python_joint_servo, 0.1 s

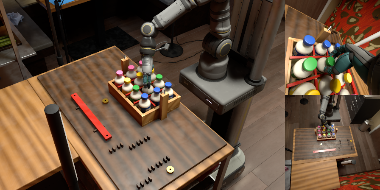R joints 2 1 -23 126 49 50 -102, 403 -47 137, 0 0 -100, 71 71 0, 36, tips 13 15 104, 20 64 105, 6 64 105. Torso joints 523. Base. Camera 994 734 977, -43 -59 -68, -81 58 0
arm.servo_j([0.043, 0.020, -0.405, 2.202, 0.847, 0.881, -1.780])
arm.gripper.move(0.036)
arm.move_thumb(0.013, 0.015, 0.104)
arm.move_index(0.020, 0.064, 0.105)
arm.move_middle(0.006, 0.064, 0.105)
torso.move(0.523)
base.move(0.000, 0.000, 0.000)

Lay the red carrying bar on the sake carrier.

arm.servo_j([0.042, -0.008, -0.404, 2.168, 0.801, 0.915, -1.718])
